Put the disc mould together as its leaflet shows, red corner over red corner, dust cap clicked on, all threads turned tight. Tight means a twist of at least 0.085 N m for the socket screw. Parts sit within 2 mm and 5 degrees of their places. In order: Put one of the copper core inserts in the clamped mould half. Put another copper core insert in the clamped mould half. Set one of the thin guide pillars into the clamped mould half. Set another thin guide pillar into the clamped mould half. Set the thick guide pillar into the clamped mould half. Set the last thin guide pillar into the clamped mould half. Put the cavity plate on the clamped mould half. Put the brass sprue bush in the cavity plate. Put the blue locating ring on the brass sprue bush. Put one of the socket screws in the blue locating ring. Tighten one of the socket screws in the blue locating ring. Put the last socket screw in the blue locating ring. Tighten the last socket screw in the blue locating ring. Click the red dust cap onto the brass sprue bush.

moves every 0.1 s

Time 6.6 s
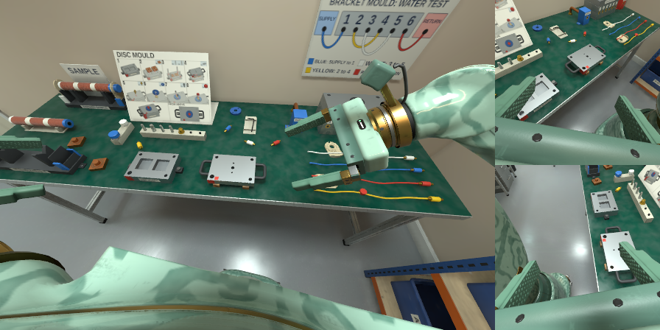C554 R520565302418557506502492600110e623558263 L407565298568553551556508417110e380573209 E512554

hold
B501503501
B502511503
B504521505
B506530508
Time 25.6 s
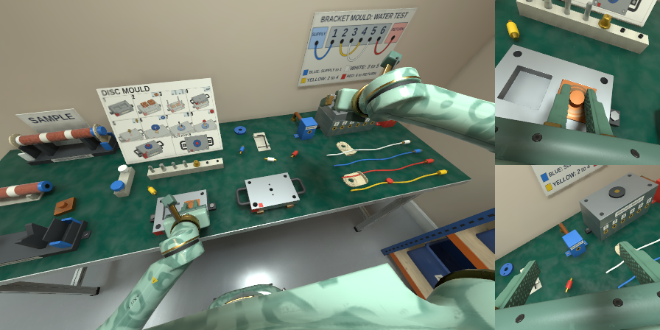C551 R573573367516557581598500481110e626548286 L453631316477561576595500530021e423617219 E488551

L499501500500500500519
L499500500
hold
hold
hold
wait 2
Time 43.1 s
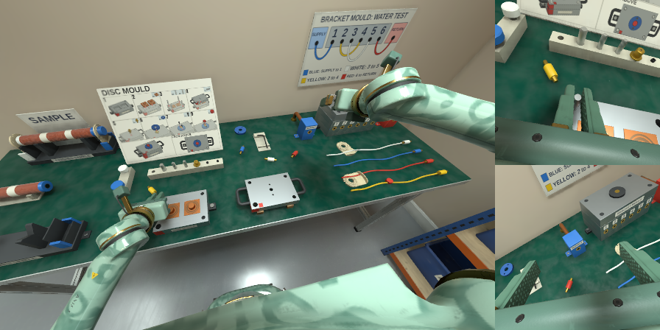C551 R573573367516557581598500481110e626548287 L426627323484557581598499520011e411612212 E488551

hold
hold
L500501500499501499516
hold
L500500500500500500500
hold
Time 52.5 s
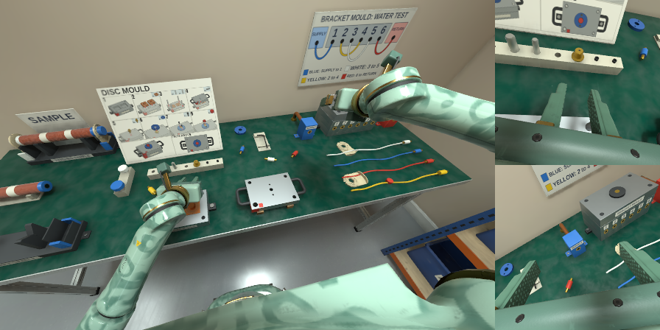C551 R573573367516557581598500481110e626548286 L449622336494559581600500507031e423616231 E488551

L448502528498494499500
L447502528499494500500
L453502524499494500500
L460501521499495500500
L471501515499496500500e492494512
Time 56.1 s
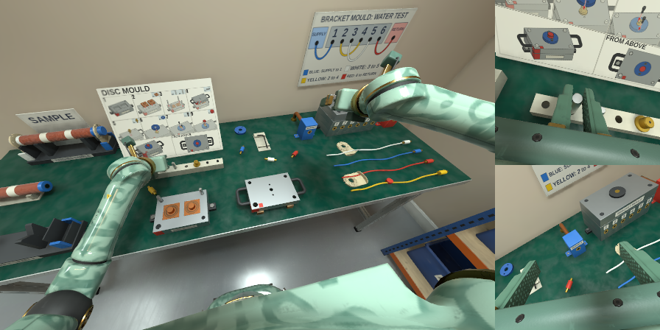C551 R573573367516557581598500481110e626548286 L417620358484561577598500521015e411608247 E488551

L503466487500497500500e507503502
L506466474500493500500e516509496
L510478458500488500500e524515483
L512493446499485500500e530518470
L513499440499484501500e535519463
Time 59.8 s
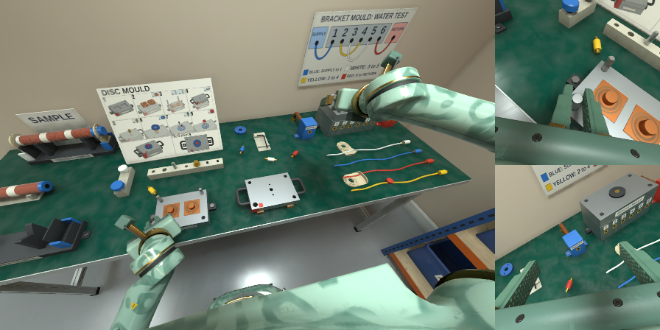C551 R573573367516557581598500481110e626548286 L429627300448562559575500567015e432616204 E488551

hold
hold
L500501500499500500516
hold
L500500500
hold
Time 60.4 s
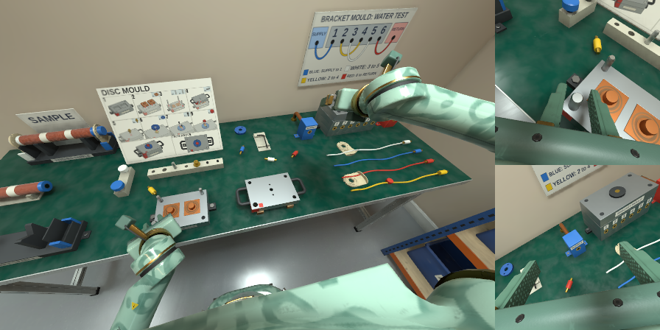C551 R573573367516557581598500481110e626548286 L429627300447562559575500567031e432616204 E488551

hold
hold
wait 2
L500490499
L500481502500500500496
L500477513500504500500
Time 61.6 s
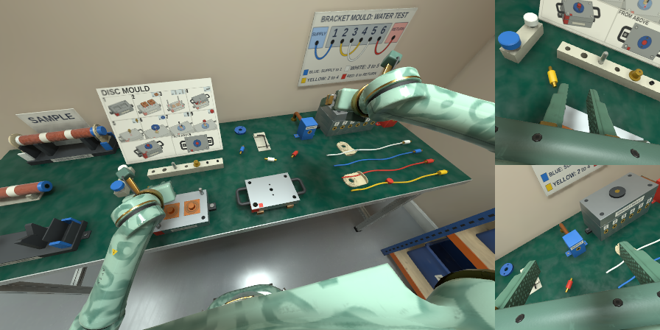C551 R573573367516557581598500481110e626548286 L428617325467562571591500541027e423616226 E488551

L498499561501523500500
L498500558501522499500
L499504546500519499500e473480530
L499508534500514499500e484485520
L499513520501508499500e491492509
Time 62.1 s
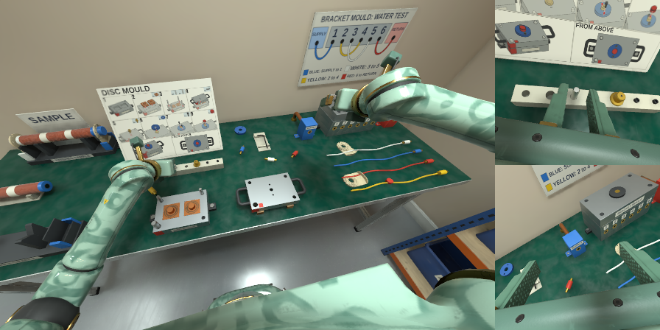C551 R573573367516557581598500481110e626548286 L428620354496562578600501505027e407607245 E488551

L499515508501504500500e496498501
L499511501
hold
hold
hold
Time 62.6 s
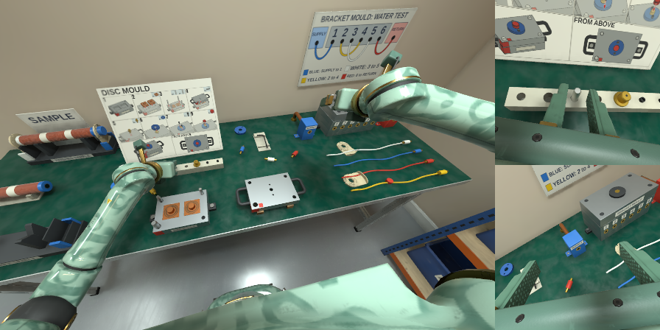C551 R573573367516557581598500481110e626548286 L428623355497562579600501503027e406606245 E488551

L500504505500500499500
L501508509
L501508509
L500507506
L500506504
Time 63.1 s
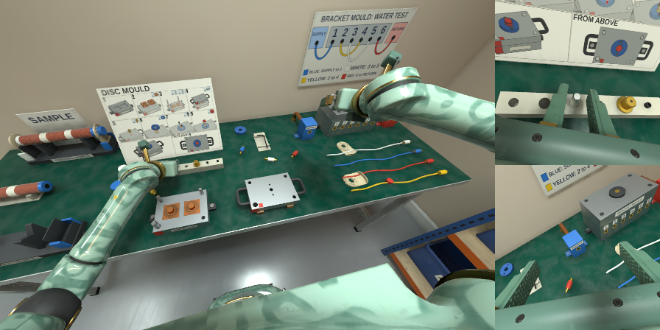C551 R573573367516557581598500481110e626548286 L428627359498562579600500503027e407606248 E488551

L500505503
L501502502
hold
hold
L499500499500500500481
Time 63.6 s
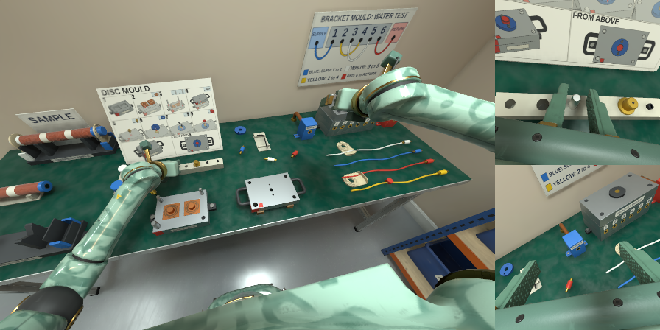C551 R573573367516557581598500481110e626548286 L428628360498562579600500503027e408606248 E488551

hold
L500500500
hold
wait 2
L500491500500500500490
L500482500
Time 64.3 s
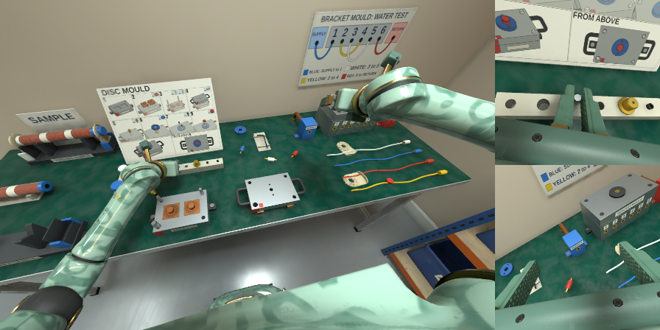C551 R573573367516557581598500481110e626548286 L428628360498562579600500503011e407605249 E488551

L500476500
L501473498
L509472488500503499500e497499497
L518474475500507499500e495502489
L527484463500511500500e491504479
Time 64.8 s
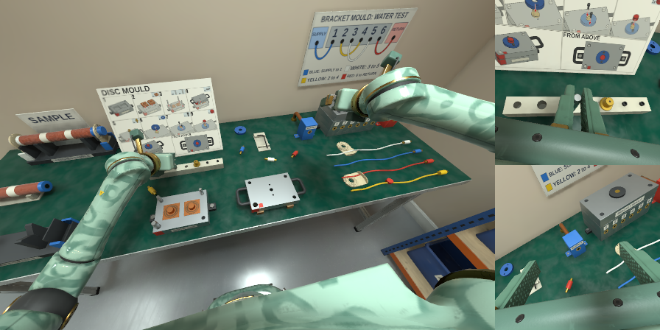C551 R573573367516557581598500481110e626548286 L431615356501562579600499500011e405605248 E488551

L533495455500513500500e490505472
L537499451500515500500e490504469
L538500450499515500500e491502470
L537500450499515500500e492501472
L536501450499515500500e493500472
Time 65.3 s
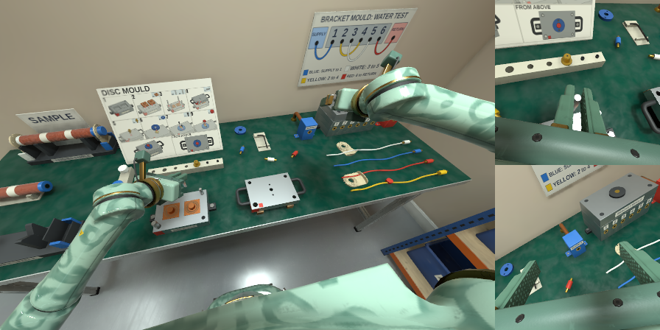C551 R573573367516557581598500481110e626548286 L451612329522562576596500472011e400606232 E488551

L535501452500514499500e494500474
L532502457500513499500e496499477
L524508467499510500500
L516514478499507500500
L509517487
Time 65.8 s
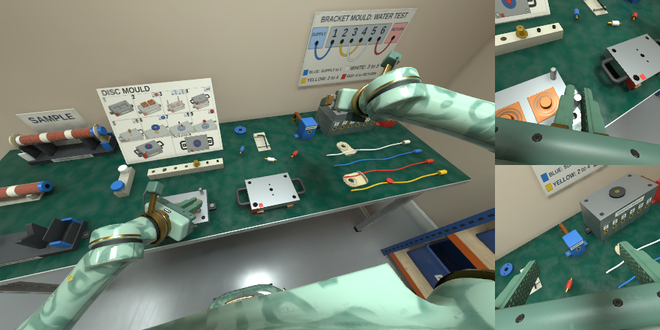C551 R573573367516557581598500481110e626548286 L465615309537562569589499453011e399606221 E488551

L504516494
L501510498500501500500
hold
hold
hold
L500500499
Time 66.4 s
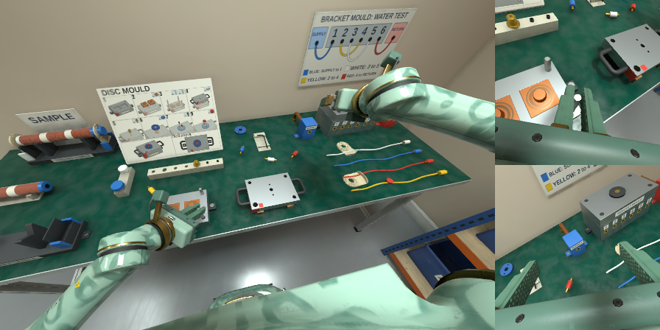C551 R573573367516557581598500481110e626548286 L466620307538562568588499452011e398606218 E488551

L501503500501500499500
L501505500
L500505499
L500505499
L500505500
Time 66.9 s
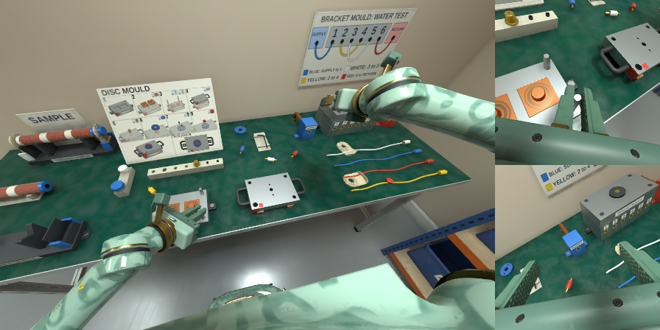C551 R573573367516557581598500481110e626548286 L466622307539561569588499452011e398606216 E488551

L500505500
L500505499
L500505499
L500505500e504503496
L500505500e504503496
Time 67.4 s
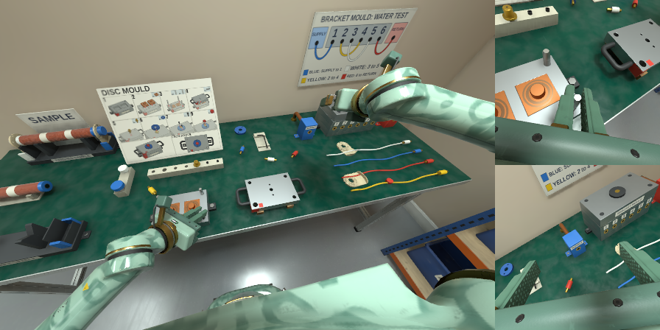C551 R573573367516557581598500481110e626548286 L466625307539561569588499452011e399606215 E488551

L500505499e502501498
L500505499e501500498
L500505500e501500499
L500503500e501500499
L500501499
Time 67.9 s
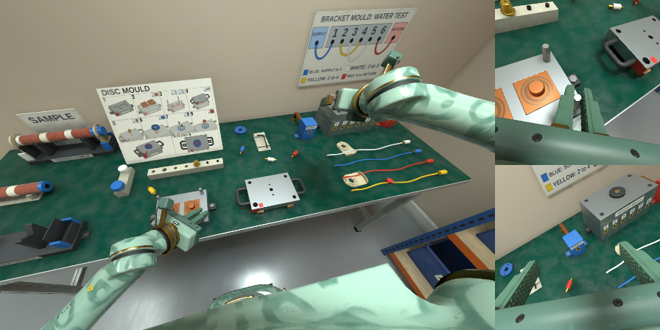C551 R573573367516557581598500481110e626548286 L466627307539561569588499452011e400606214 E488551

hold
hold
L500501500499500500516
L500500500
hold
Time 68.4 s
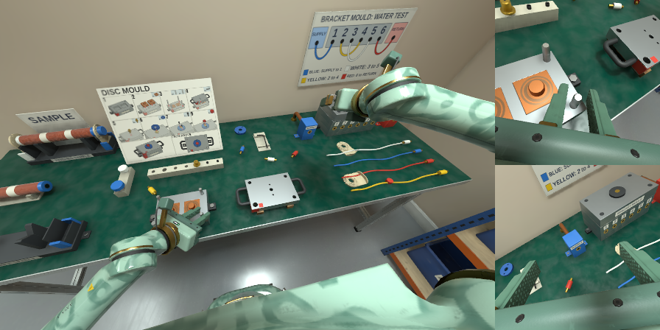C551 R573573367516557581598500481110e626548286 L466628307539561569588498452027e400606214 E488551

hold
L500499499
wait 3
R497510495499498503460 L500491500
R493521490498495506460 L502484501500499500503
R490529486497493509460 L509485506499493495500
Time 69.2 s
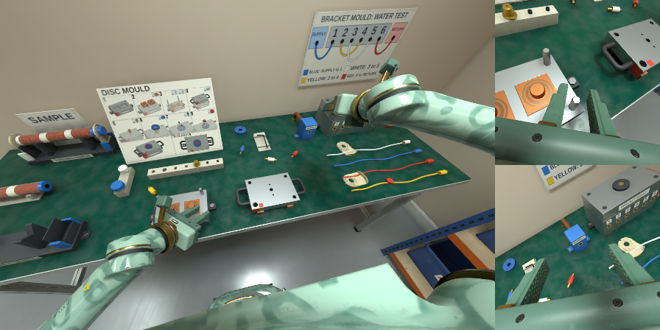C551 R572576366512558580598503483083e628548284 L466625307538562569588498452028e400607215 E488551

R488536483497492511460 L517490513497487489500
R485542479497490512500 L523498519495482484500
R483547477496489514500 L528502522494478481500
R483548476496489515500 L529504522493476480500e571518501
R483549476496489515500 L530504522493476480500e573512501
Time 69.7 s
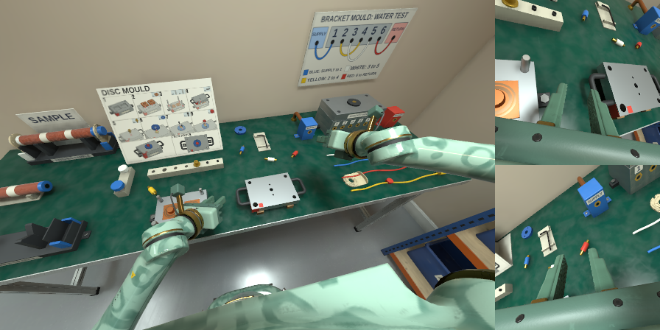C551 R563601354482563575596527500030e632548275 L479623318531558575593467487030e428618218 E488551

R483548476496489514500 L527506520494478482500e563504502
R483546476496489514500 L523507517495481484500
R485541478496489513500 L515510511497487489500e527499502
R488534481497491511500 L507512505499494495500e507500501
R491526485498494508500 L503508502500498498500e501500500
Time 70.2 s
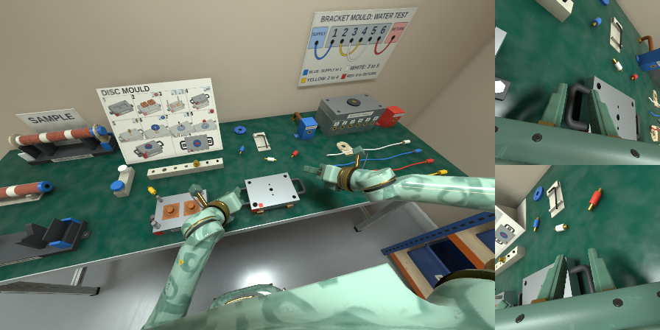C551 R555624342453560565585550515030e632553273 L489627326523558578582445516030e449618219 E488551

R494518490498496505500
R497509494
hold
R499500500500499500500
hold
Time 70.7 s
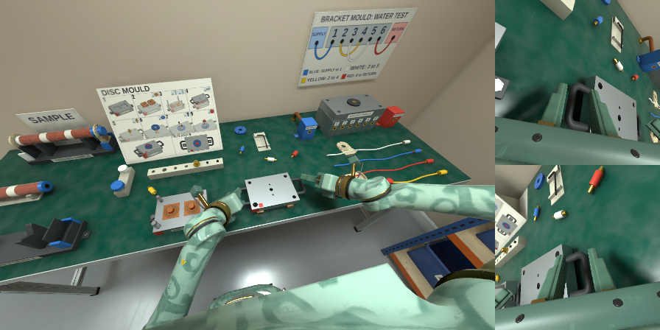C551 R554629340448559562582554517030e632556273 L490628326523557578582445516030e449618219 E488551

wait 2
R500499499
R500500499 L500500500
R499506498 L501505501500499500500
R497512497 L503510502
R496514497 L505512502
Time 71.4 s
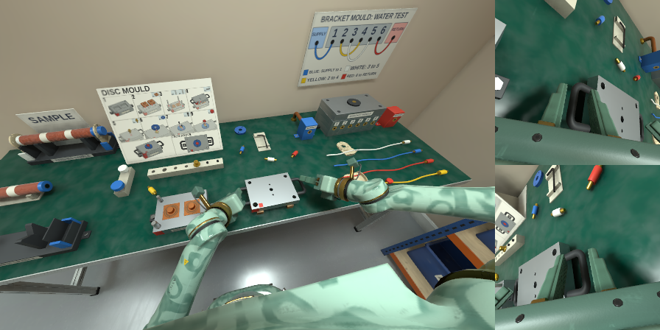C551 R553631339448559562582554518030e631557273 L490629326523558579582445517030e449618219 E488551

R496514497 L505511501
R495512498 L504510500
R495510499 L503509500
R497506499 L502505500
hold
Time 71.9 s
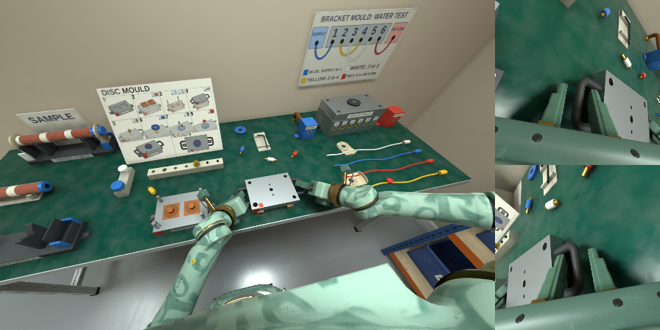C551 R551638338448558562582554518030e629563274 L492635327523557579582445517030e449618220 E488551

hold
R500499500500500499470 L500500500500500500470
L500500500
R499499500500500500500
R502501500
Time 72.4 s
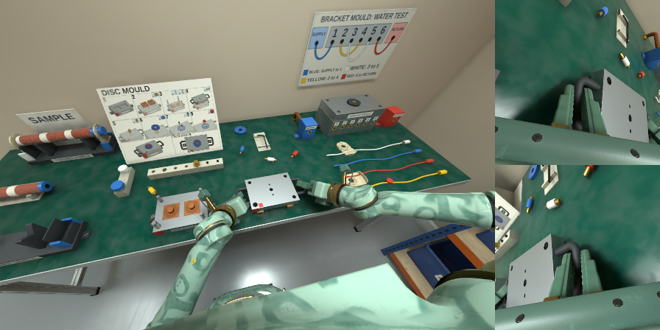C551 R550637338448558562582554518012e629563274 L493635327524557579582445515012e449618220 E488551

hold
hold
R500499499 L500498500
R498495499 L502495500e502500504
R497487499 L502486501e500500508
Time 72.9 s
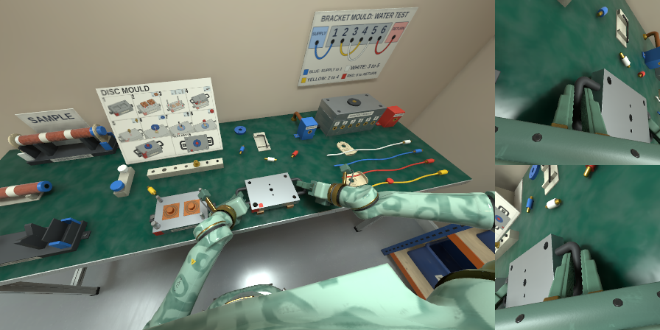C551 R550637337448559562582554518012e629562273 L493635326523558579583446516012e448618220 E488551

R497475499 L502475501e505499509
R494460499 L500459500501498498500e508498508
R489447495 L494451498e501498511
R474453492 L479457495503498498500e489500507
R458466491 L464468493
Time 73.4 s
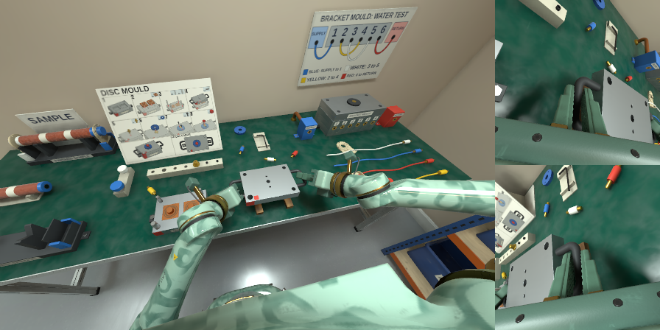C551 R543620335450561562584553516012e631554274 L486619325523559577583446516012e445618224 E488551

R448480489503499502500 L454481490
R445487488 L451488489504498499500
R444490486503499503500 L450492487e460495479
R445490485 L451491487e461492479
R444490485 L451491487503498499500e457488478
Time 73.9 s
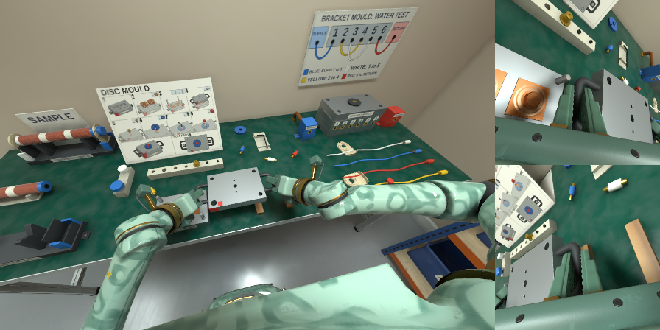C551 R517619330450559563583553517012e617573287 L459618319523558578583446516012e424617215 E488551

R443490486503498503500 L450491487504498499500e455483476
R443490485 L450491487e456479475
R444490485 L451491486e457475474
R445490485502499503500 L452491486503499500500e459470474
R447489485 L454492488504500500500e463467475
